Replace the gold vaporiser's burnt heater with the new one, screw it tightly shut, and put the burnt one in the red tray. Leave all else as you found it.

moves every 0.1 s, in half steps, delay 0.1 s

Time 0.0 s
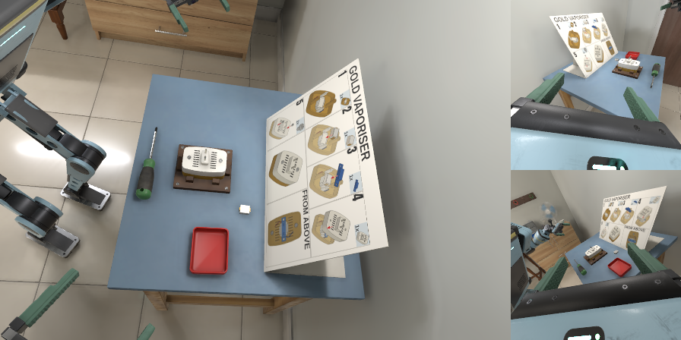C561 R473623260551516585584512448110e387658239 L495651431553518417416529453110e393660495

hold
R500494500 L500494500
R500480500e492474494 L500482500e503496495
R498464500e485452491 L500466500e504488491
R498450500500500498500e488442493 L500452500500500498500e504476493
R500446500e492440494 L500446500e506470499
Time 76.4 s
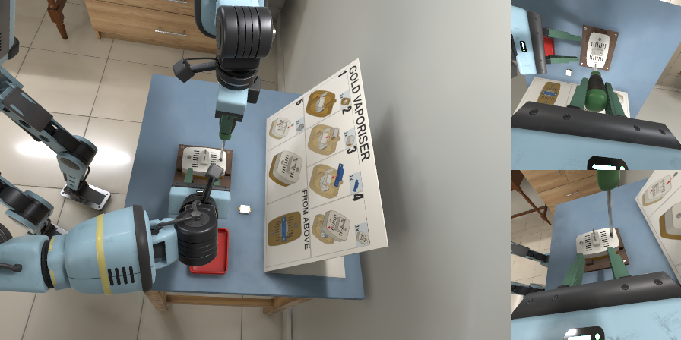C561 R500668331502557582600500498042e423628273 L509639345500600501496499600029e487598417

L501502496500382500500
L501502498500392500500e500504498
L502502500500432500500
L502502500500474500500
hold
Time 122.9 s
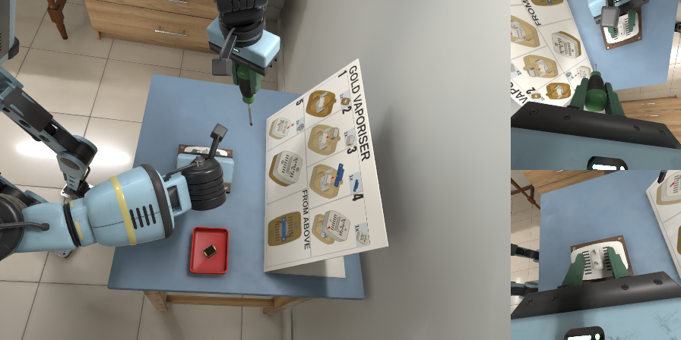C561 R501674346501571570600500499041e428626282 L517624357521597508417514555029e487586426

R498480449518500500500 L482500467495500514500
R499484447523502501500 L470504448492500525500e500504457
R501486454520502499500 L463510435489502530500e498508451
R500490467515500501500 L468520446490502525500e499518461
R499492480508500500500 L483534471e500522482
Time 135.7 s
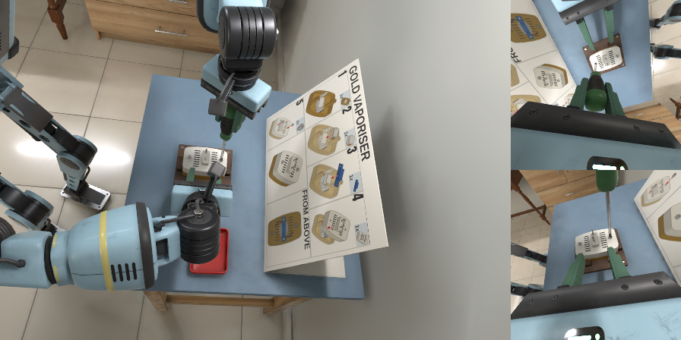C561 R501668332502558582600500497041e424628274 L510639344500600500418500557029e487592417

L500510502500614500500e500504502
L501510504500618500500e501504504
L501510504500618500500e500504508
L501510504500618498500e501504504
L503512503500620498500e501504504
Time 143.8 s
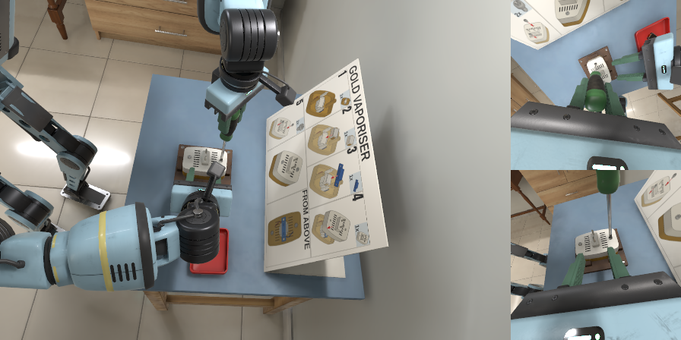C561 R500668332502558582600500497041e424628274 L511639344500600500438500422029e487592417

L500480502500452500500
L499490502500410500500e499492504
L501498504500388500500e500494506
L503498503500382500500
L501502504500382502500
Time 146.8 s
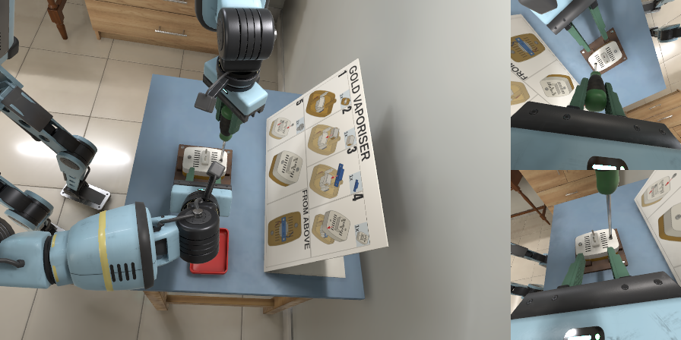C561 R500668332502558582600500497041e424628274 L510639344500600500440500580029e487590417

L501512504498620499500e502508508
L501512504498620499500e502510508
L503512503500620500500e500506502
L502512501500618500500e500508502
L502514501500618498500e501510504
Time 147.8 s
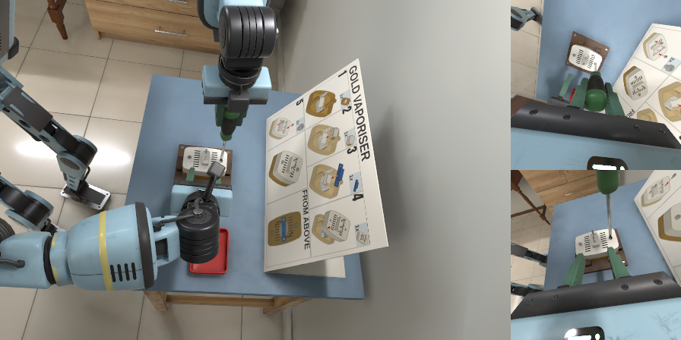C561 R501668332502558582600500497041e424628274 L510639345500600500600500503029e487590418

L503514497498620500500e500508500
L503514497498620500500e500506500
L503514495500620500500e500508498
L501514496500620500500e500510498
L501514498498618500500e500508502
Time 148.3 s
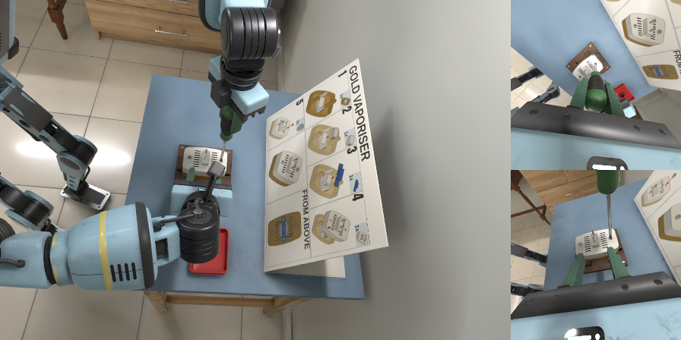C561 R500668332502558582600500497041e424628274 L511639345500600500549500413029e487591417

L501514498498620500500e500508502
L500514498498620500500e500508502
L499514496500610500500e500508498
L500514498500570500500
L500514500500528500500
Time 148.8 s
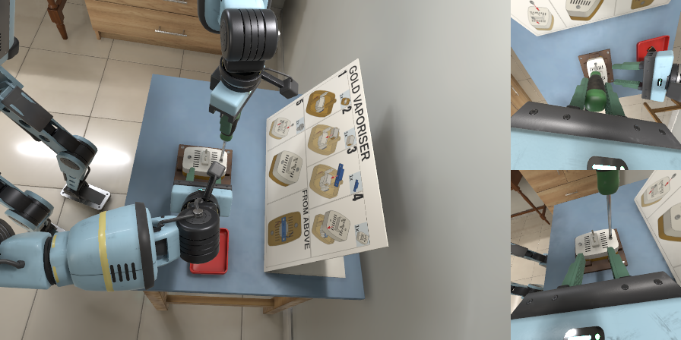C561 R501668332502558582600499497041e424628274 L511639344500600500447500415029e487591417

hold
hold
L500496500
L502482500500492500500
L502480501500452500500
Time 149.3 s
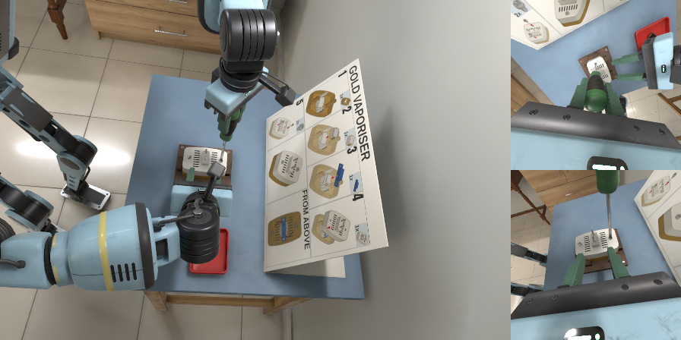C561 R501668332502558582600500497041e424628274 L511638344500600500439500421029e487591417

L500490502500408500500e500494500
L499500504500388502500e500494502
L501500504500384502500
L500498502500384500500
L499500502502382500500e499496504
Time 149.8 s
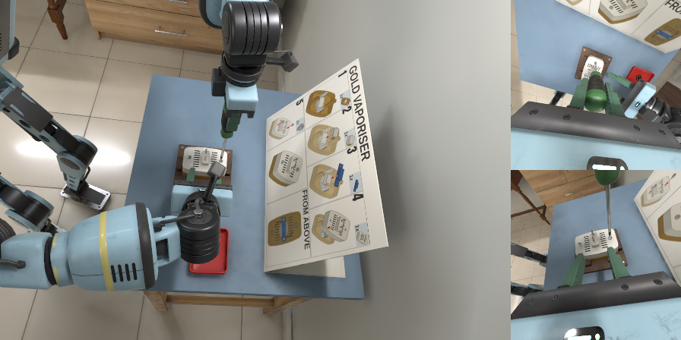C561 R501668332502558582600500497041e424628274 L511637345500600500531500405029e487590417

L499500502502382500500
L499500502500382500500
L499500502500384502500e499494504
L497500503500384502500
L496498499500382500500
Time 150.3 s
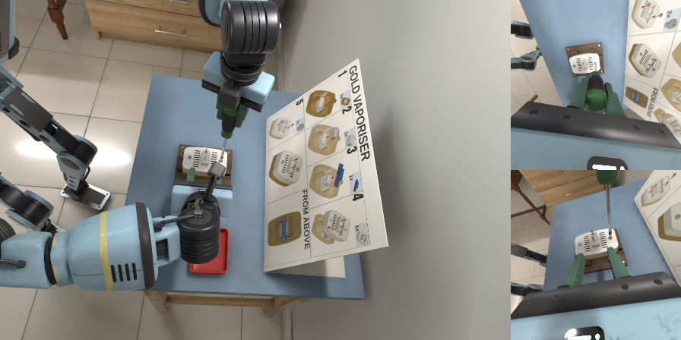C561 R501668332502558582600500497041e424628274 L511637345500600500596500473029e487589418

L496500499500382500500e500498502
L498500499500382502500
L498500499500382502500
L498500499500384500500e500492498
L497500497500382500500
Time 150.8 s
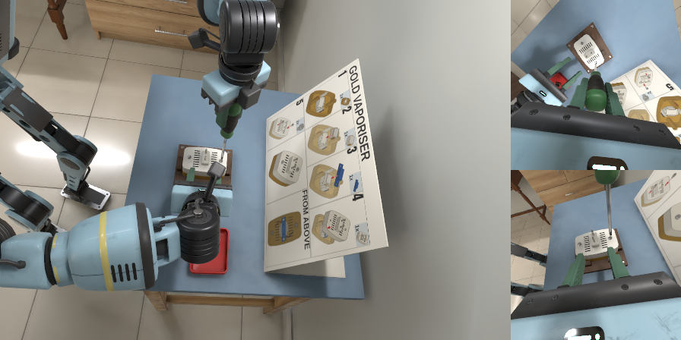C561 R501668332502558582600500497041e424628274 L510637345500600500568500573029e487589418

L497498497500382502500
L500502498500384502500e500496494
L501500498502384500500
L499500496500382500500
L499500496500382500500e500494498
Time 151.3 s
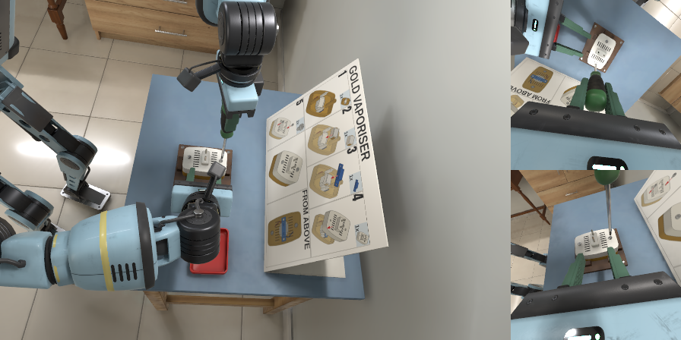C561 R501668332502558582600500497041e424628274 L510637344500600500466500594029e487587418

L501500498500392500500
L502504500500432500500
L502510500500474500500
L500518500
L500522500500508500500
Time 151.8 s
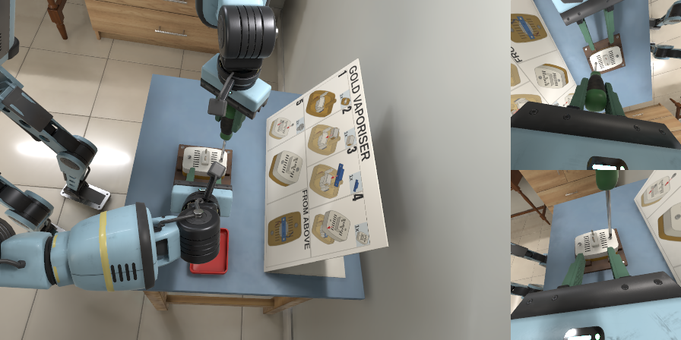C561 R501668332502558582600500497041e424628274 L510639344500600500417500556029e487587417

L498516500500546500500
L499514502500588500500e501508504
L499514502498608500500e501504506
L501514504498612500500e501504506
L501514504500614500500
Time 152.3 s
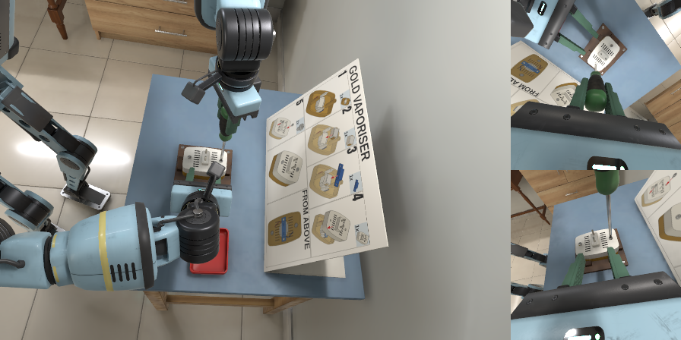C561 R500668332502558582600500497041e424628274 L509639344500600500466500594029e487588418

L501514504500614500500
L503514503500614500500
L503514503498614500500e501508506
L503514503498614500500e501506506
L502514501500614500500e500508502
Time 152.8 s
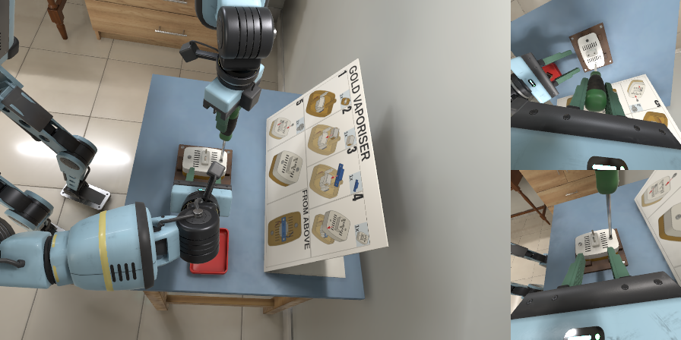C561 R500668332502558582600500497041e424628274 L510639345500600500564500577029e487589418

L504514499500616500500e500508500
L504514499500616500500e500508500
L504514499498616499500e501510504
L504514499498616499500e501512504
L504514499500616498500e500510502
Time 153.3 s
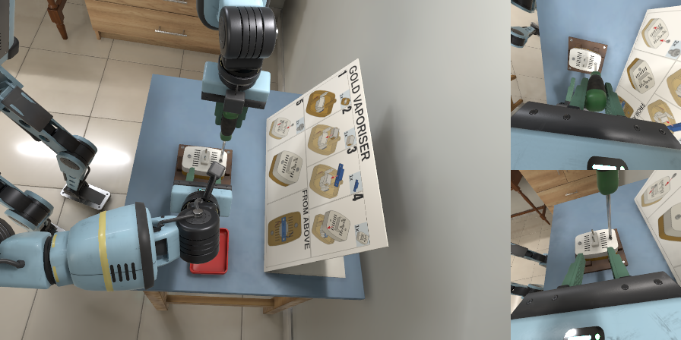C561 R500668332502558582600500497041e424628274 L510639345500600500599500484029e487590418

L503514497500610498500e500506500
L504514499500572500500
L502514500
hold
hold
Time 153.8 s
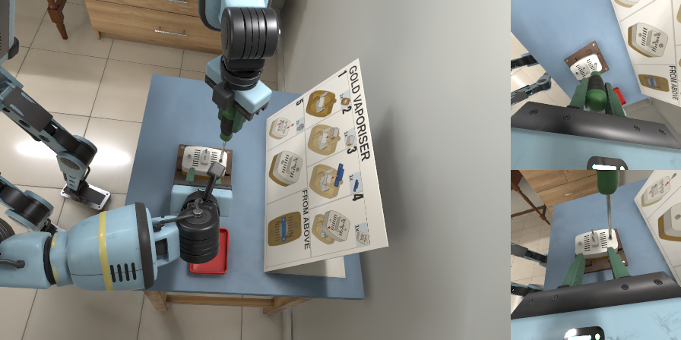C561 R500668332502558582600500497041e424628274 L511639345500600500573500431029e487590418

L500512500500494500500
L498508499500484500500
L498496499500486500500
L500482500500488500500
L498470500500456500500
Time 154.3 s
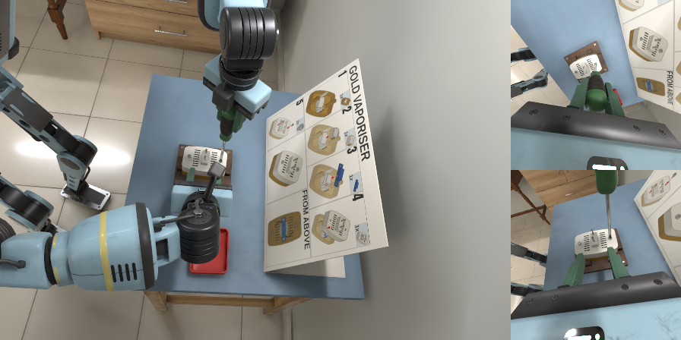C561 R501668332502558582600500497041e424628274 L510639345500600500578500438029e487590418

L496468501500416500500e498478500
L488470501500398500500e499480502
L482470500500394502500e498482507
L473474500500394502500e498480507
L467478502500396502500e498480509
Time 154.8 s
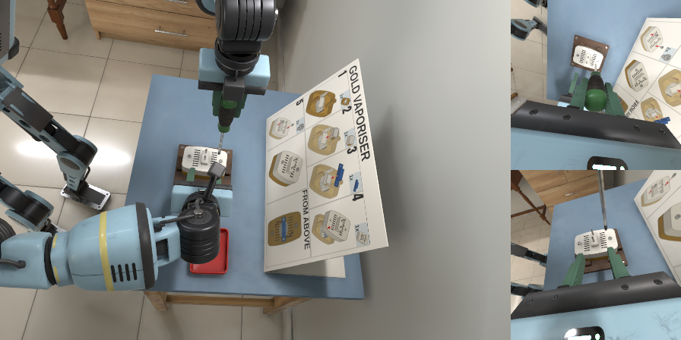C561 R501668332502558582600500497041e424628274 L507630345500600500597500523029e487584419

L461486501502398500500e496464509
L459492500502398500500e494466510
L459496500500398500500e496480509
L461506501499398502500e498488509
L465514500500396502500e498492509
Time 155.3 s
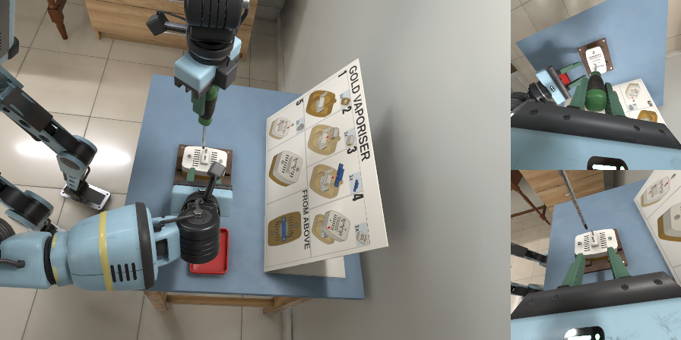C561 R501668332502558582600500497041e424628274 L497628345500600500547500588029e486578421

L468516498500394500500e499494502
L477522498500394500500e502510501
L487524497500394500500e502512501
L496522499500410502500e502508500
L500514498500430500500e500500498
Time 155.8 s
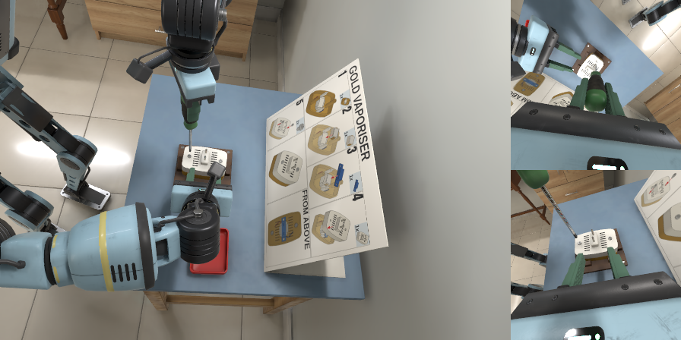C561 R501668332502558582600500497041e424628274 L491634345500600500454500589029e486579422

L501508498500458500500e500500500
Le500498498
hold
L500500502500500500500
hold
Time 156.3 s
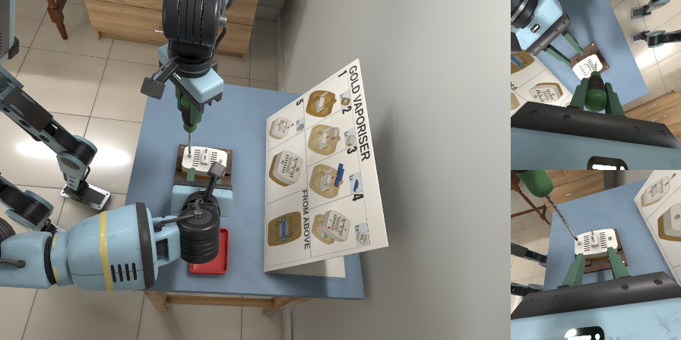C561 R501668332502558582600500497041e424628274 L491635345500600500433500574029e486578421

hold
hold
L498504500
L499512502
L499520502
L500524502500506500500
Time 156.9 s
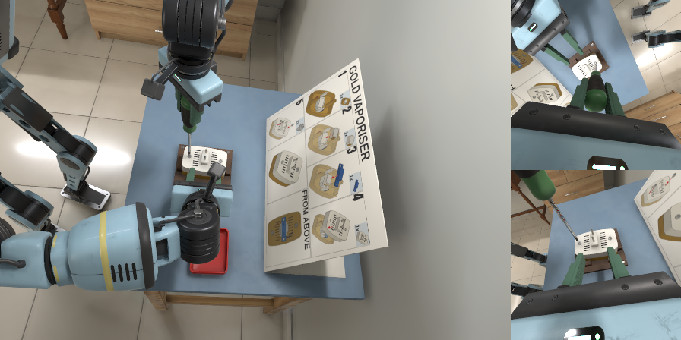C561 R501668332502558582600500497041e424628274 L491638345500600500433500574029e486580422

L500516502500548500500
L499510504500592500500
L499508504500614500500e501508506
L501508504500618500500
L501508504500618500500
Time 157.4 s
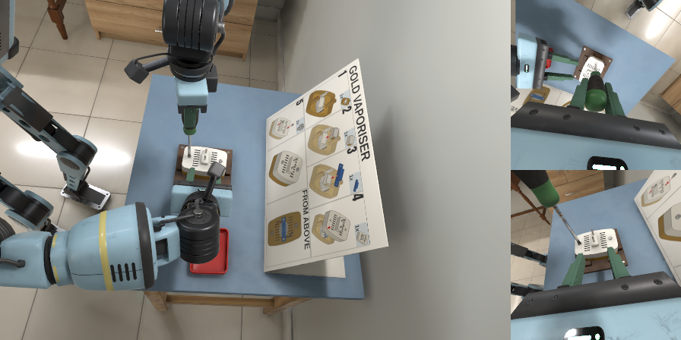C561 R501668332502558582600500497041e424628274 L491639346500600499493500600029e486582423

L501508504500618498500
L503508503500618498500e501510506
L503508503500618500500e501506504
L505508503500618500500e501508504
L505508503500618500500e501510504
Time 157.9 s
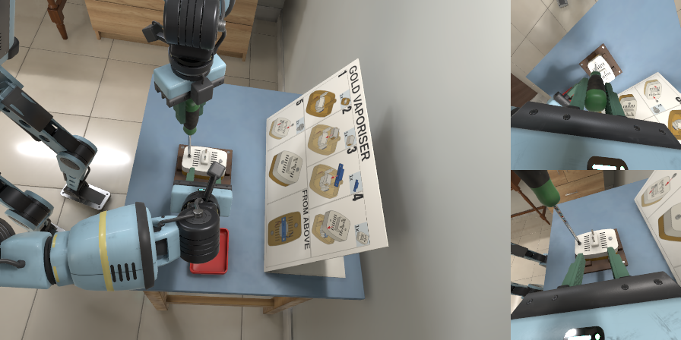C561 R500668332502558582600500497041e424628274 L491639347500600500585500552029e487584423

L504508501500618500500e501512498
L502508501500618498500e502514500
L502508500500620498500e501510498
L504508499500620498500e501508496
L503508497502618500500e500508494
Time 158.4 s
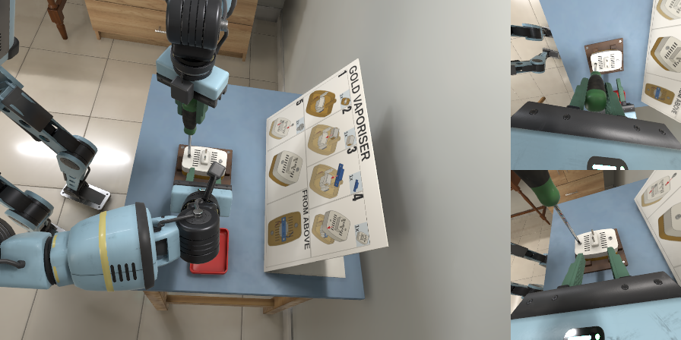C561 R501668332502558582600500497041e424628274 L492639347500600499586500448029e487586424

L501508498500618500500e501510496
L501508498500618500500e501510496
L502508500500618500500e501510496
L500508498500618500500e501510496
L500508498500618500500e501510496
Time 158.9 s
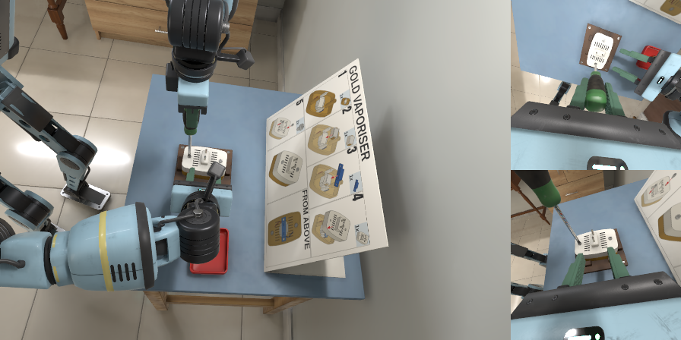C561 R501668332502558582600500497041e424628274 L492639346500600500494500400029e487588423

L500508498500620500500e501510496
L498508500500610500500e500504500
L498508500500570500500e500504500
L500508500502526500500
hold
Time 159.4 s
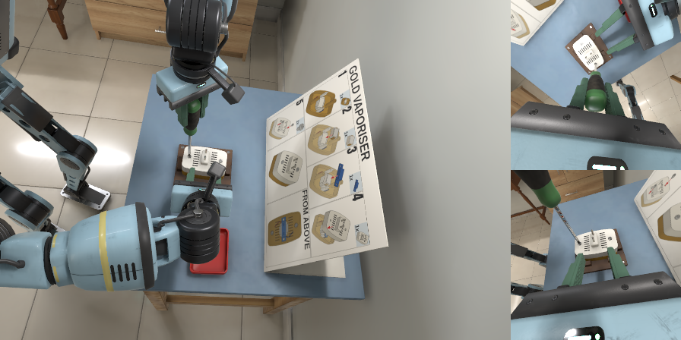C561 R501668332502558582600500497041e424628274 L492639345500600499421500439029e487589422

L500508502
L500506502
L500492502
L500478502500492500500
L502476501500452500500
L502490501500410502500e499488496
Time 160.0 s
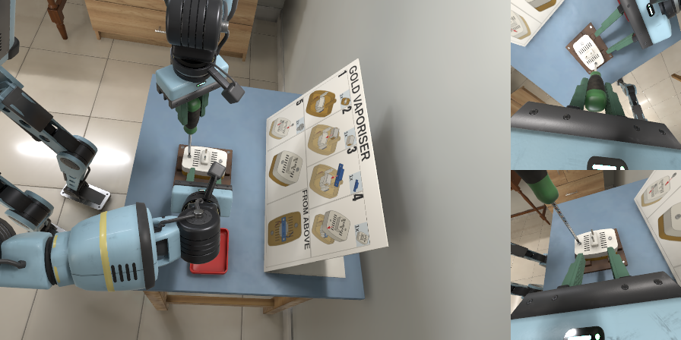C561 R501668332502558582600500497041e424628274 L492637345500600500422500438029e487588422

L500500502502388501500e499488502
L500500502502384500500
L500498502500382500500
L501498504500382500500e499490504
L499500504500384500500
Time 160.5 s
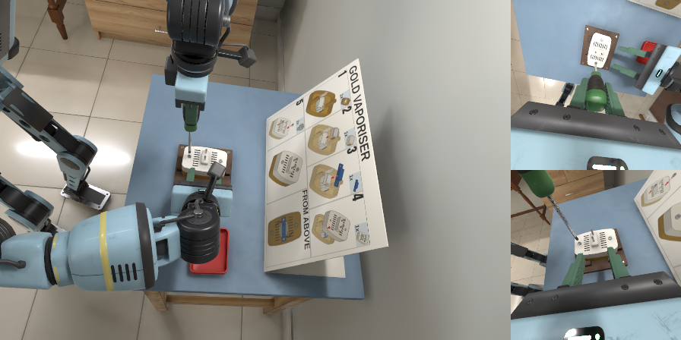C561 R501668332502558582600500497041e424628274 L492636346500600500508500400029e487586422

L499500502500384500500
L499500502500382502500e499494504
L497500503500382502500
L497498503500382500500e499488502
L496500501500382500500
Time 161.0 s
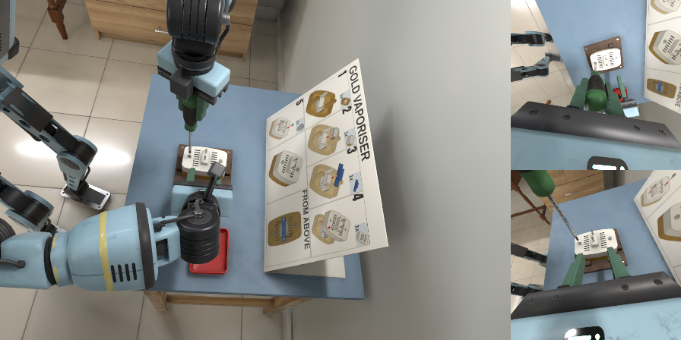C561 R501668332502558582600500497041e424628274 L492636347500600500592500461029e487584423

L496500499500382502500e498488500
L496500499500382502500
L498498499500384500500
L498500499500384500500e498486500
L497500497500382502500
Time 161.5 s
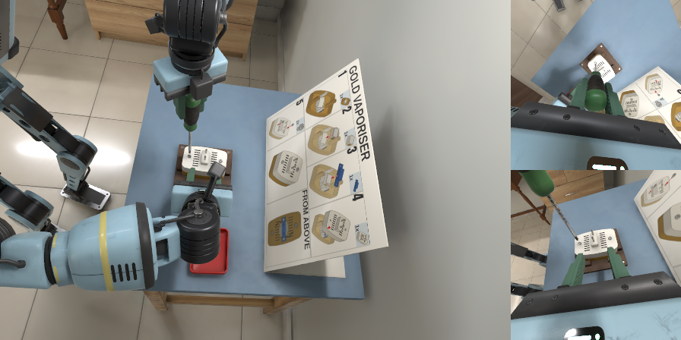C561 R501668332502558582600500497041e424628274 L491636347500600500577500563029e486582423

L497500497500382502500
L499500496500382500500e497490497
L501500496500384500500
L501500496500382500500e497486495
L501500498500390500500
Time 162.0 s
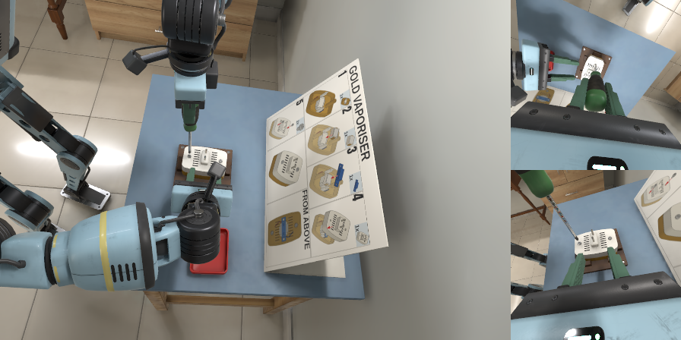C561 R501668332502558582600500497041e424628274 L491636346500600500469500595029e486578422

L500504498500432500500
L500510500500476500500
L500518500
L500522500500506500500
L499516502500548500500e501506498
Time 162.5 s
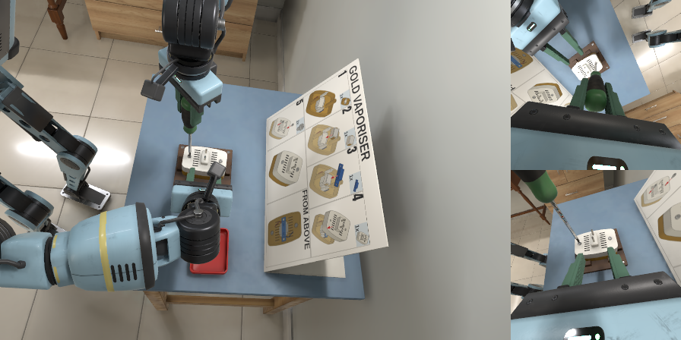C561 R501668332502558582600500497041e424628274 L491638345500600500433500574029e486578422

L499508504500592500500e502506501
L501510504500614500500e502514501
L501510504500618500500e503516503
L501510506500618500500e503514503
L501510506500620498500e503516503
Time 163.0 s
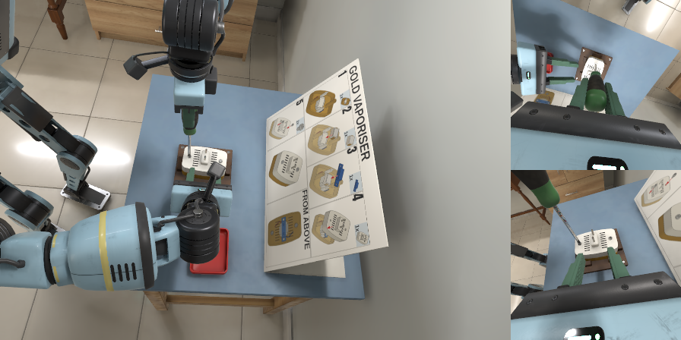C561 R501668332502558582600500497041e424628274 L491639346500600500504500600029e486580423

L503510503500620500500e503516503
L505510503500620500500e502514501
L505510503500618500500e502516501
L505510503500620498500e502516501
L504510501500620498500e502512500
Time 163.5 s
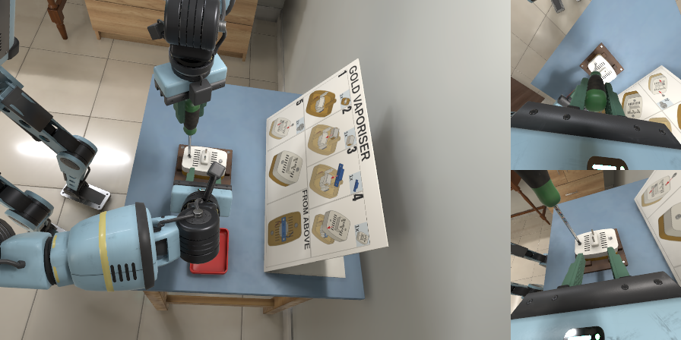C561 R501668332502558582600500497041e424628274 L491639347500600500590500543029e487583423

L504510501500618498500e502512500
L506510499500618498500e501510498
L506510499500618500500
L504510499500620498500
L503510497500620498500e501512498
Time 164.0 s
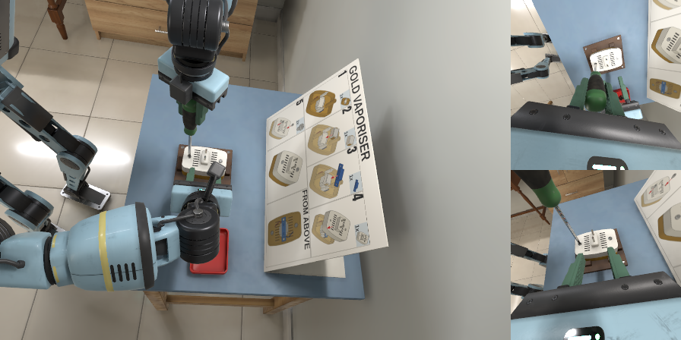C561 R501668332502558582600499497041e424628274 L492639346499600500580500440029e487585423

L503510497500618498500e501508496
L501510498500618498500e501508496
L501510498500618498500e501510496
L501510498500620500500e501510496
L500510498500620500500e501510496
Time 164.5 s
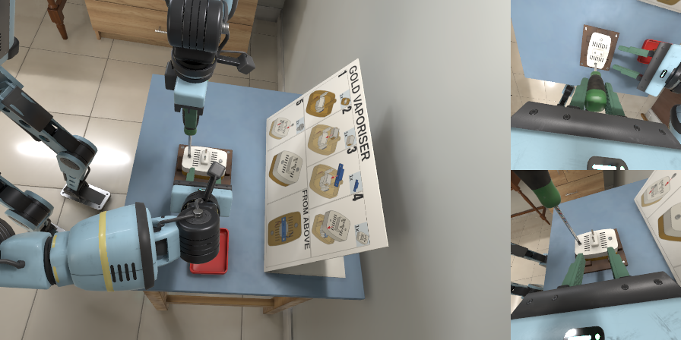C561 R501668332502558582600500497041e424628274 L492639345500600500472500404029e487587422

L498510499500612498500e501510496
L500510500500570498500
L500510500500526500500
hold
hold
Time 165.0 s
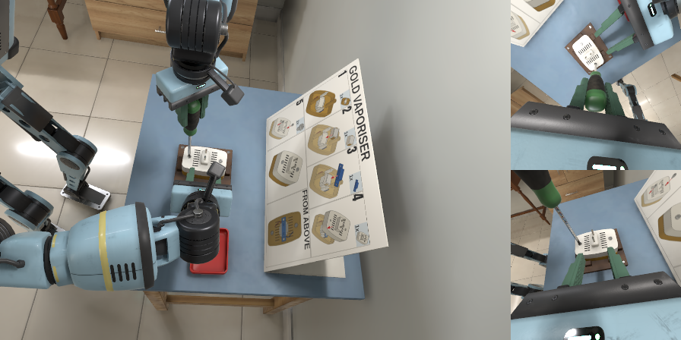C561 R500668332502558582600500497041e424628274 L492639345500600500421500439029e487588422

L502494500
L502480500500494500500
L502478501500454500500
L500488502500408500500e499486502
L501498504500386500500e499484502
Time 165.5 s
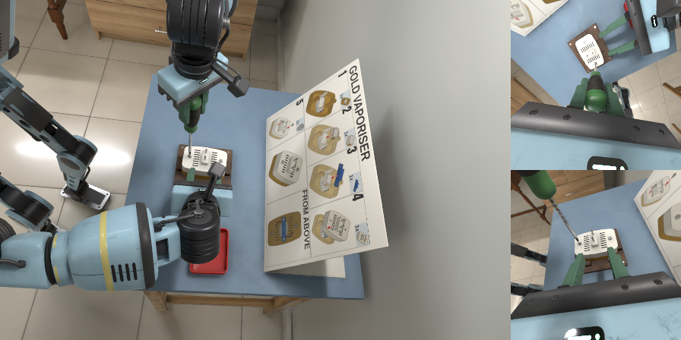C561 R501668332502558582600500497041e424628274 L492636345500600500446500416029e487586422

L503500503500384502500
L501500504500384502500
L501498504502384501500e499490502
L499498504502382500500
L499498502500382500500
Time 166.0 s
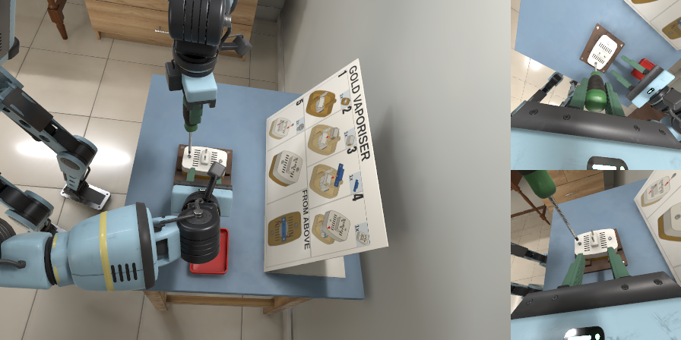C561 R501668332502558582600500497041e424628274 L493636346500600500539500408029e487584423

L497502503500382500500e499492504
L499502502500384502500
L496500501500384502500e498488500
L496498501500382500500
L496498501500382500500e498486500
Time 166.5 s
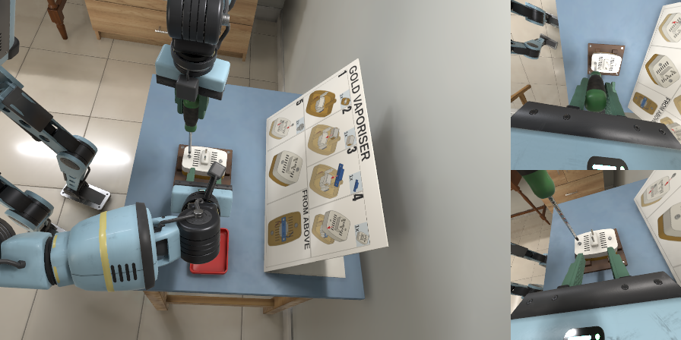C561 R501668332502558582600500497041e424628274 L492636347500600500600500492029e486582423

L496502501500382502500
L498498499500382502500e499488496
L497498497500384500500
L497500497500382500500e497486495
L497502497500382500500
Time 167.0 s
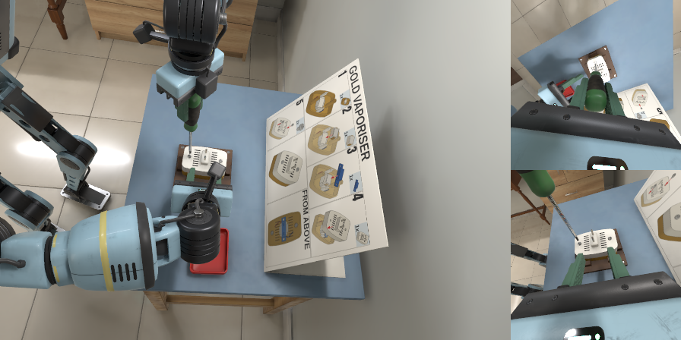C561 R501668332502558582600500497041e424628274 L491636346500600500543500590029e486578423

L499500496500382500500e497486495
L499498496500382502500
L500500498500384502500e495480497
L501500496500392500500
L499504496500432500500
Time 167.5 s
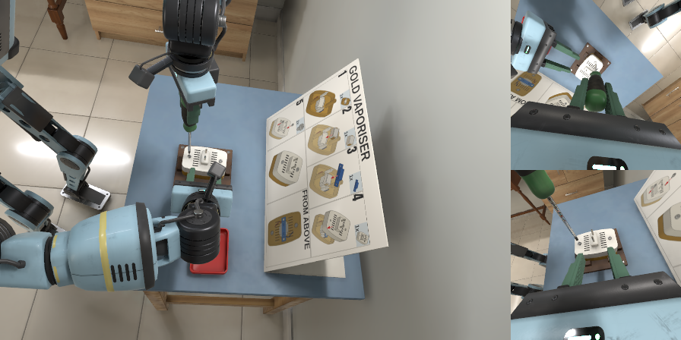C561 R501668332502558582600499497041e424627274 L491636345500600500442500581029e485574422

L500512500500474500500
L500518502
L500522502500508500500
L500516502500548500500
L499510502500592500500e503514503
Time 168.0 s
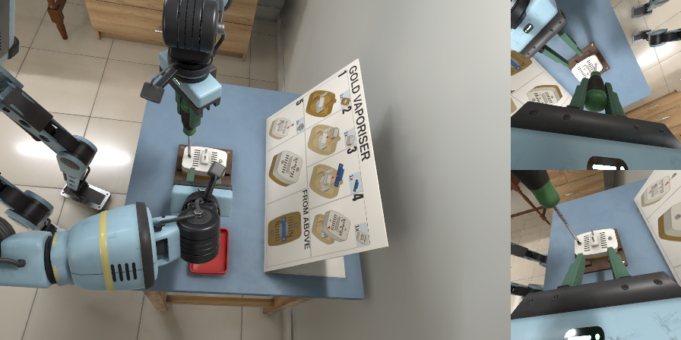C561 R501668332502558582600500497041e424627274 L491639345500600500444500583029e485576422

L501510504500614500500e503512503
L501510504500618500500e503514505
L501510504500620500500e505518503
L503510503500620498500e503518503
L503510503500620498500e503518503
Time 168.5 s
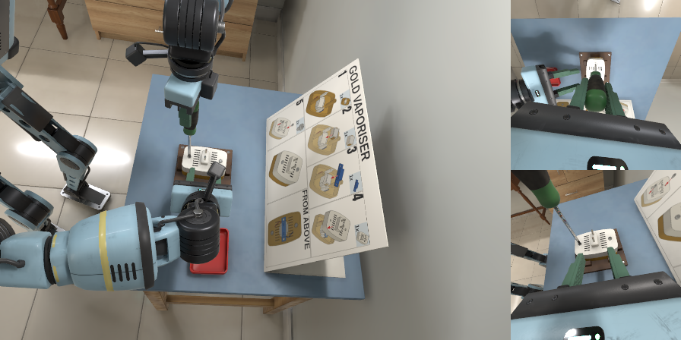C561 R501668332502558582600500497041e424628274 L491639346500600500536500593029e486578423

L505510503500618500500e503514503
L505510503500618500500e502514501
L505510503500620498500e503516503
L504510501500620498500e503518503
L506510500500618498500e502516501
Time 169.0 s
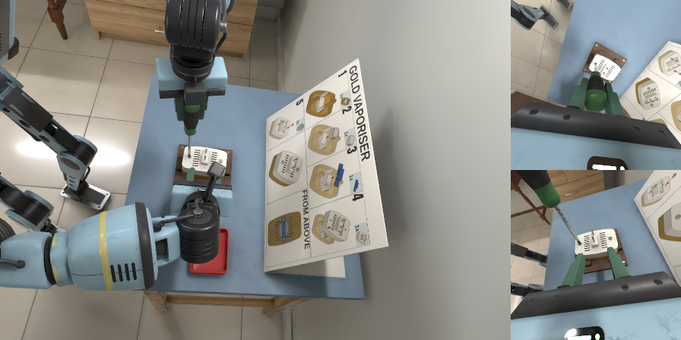C561 R500668332502558582600500497041e424628274 L491639347500600500599500511029e486581423

L506510499500618498500e501510498
L506510499500620498500e501510498
L503510497500620498500e501512498
L503510497500618498500e501512498
L503510497500620498500e501512498
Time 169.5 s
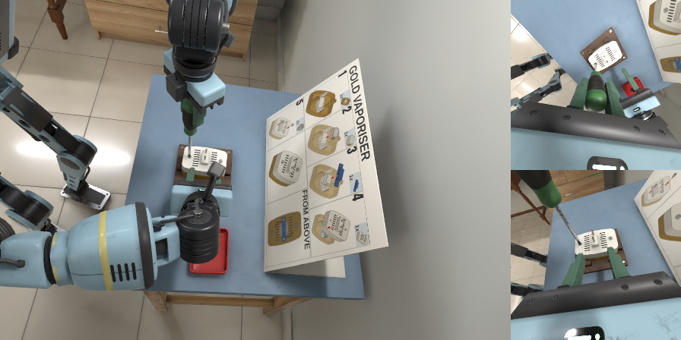C561 R501668332502558582600500497041e424628274 L492639346500600500556500417029e487584423

L503510497500618500500e501512498
L501510496500618498500e501514498
L499510496500620498500e501514498
L500510498500620498500e501512498
L500510498500610500500e501512498
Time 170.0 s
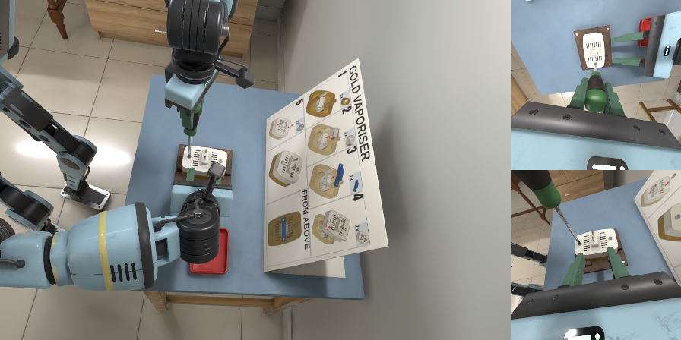C561 R500668332502558582600500497041e424628274 L492639345500600500452500412029e487586422

L500510500500570500500e500506502
L500510500500528500500
hold
hold
L500494500
